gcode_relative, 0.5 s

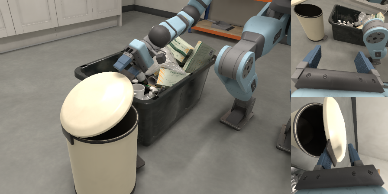R 669 -387 485, 83 -18 -53, 52 -11 85, 46. L 424 71 505, 4 -91 -40, -100 -6 3, 94. Camera 1148 73 805, -68 -51 -53, -63 78 5

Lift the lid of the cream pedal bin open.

T1 G91 G1 X76.0 Y-15.6 Z71.5 A0.9 B3.5 C0.1 S43.5
